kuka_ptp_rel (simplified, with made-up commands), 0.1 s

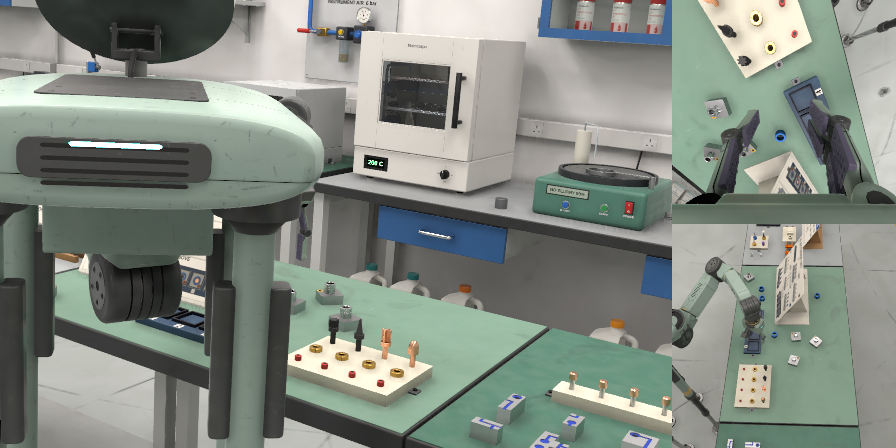R joints -21 107 64 118 62 103 55, 498 -250 182, 0 0 -100, -34 94 -1, 61. Torso joints 608. Base. Camera -1010 -48 584, 96 -19 -22, -18 -98 7

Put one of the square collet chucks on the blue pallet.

PTP_REL {A1 -4.53, A2 0.45, A3 0.53, A4 0.89, A5 -0.15, A6 -1.32, A7 1.00}
GRIP(44.5)
